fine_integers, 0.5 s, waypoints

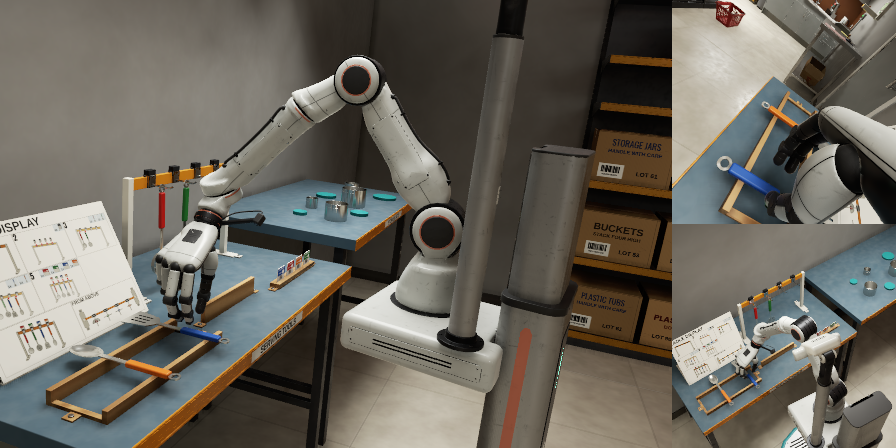R 514 264 86, -1 1 -100, -15 99 1, 38, tips 21 37 176, 34 96 178, 9 96 177, -14 57 94, -30 55 84. Base. Camera -293 1181 595, 44 -87 -23, -87 -47 10
51363,26388,8641,2333,-31226,-211,3797,2137,3657,17614,3360,9596,17761,865,9573,17737,-1396,5681,9383,-3040,5532,8416,0,0,0

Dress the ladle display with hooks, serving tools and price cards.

51304,26362,7324,2337,-31280,-216,3845,2155,3638,17604,3358,9599,17759,862,9602,17727,-1401,5671,9381,-2991,5560,8397,15,-15,1
